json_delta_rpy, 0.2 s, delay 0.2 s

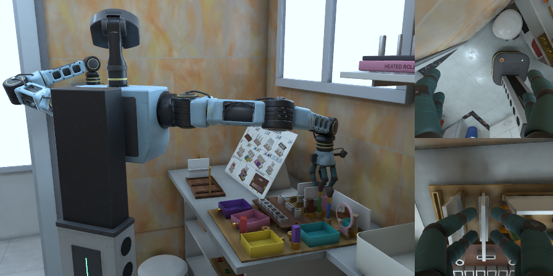R 384 -633 108, 0 0 -100, -81 -59 0, 18, tips 19 -17 131, 19 17 131, -19 17 131, -19 -17 131. L 353 334 329, 0 0 -100, 0 -100 0, 112, tips 19 66 131, 19 -66 131, -19 -66 131, -19 66 131. Base. Camera -952 -696 568, 91 35 -21, 36 -93 -1

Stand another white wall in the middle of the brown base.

{}
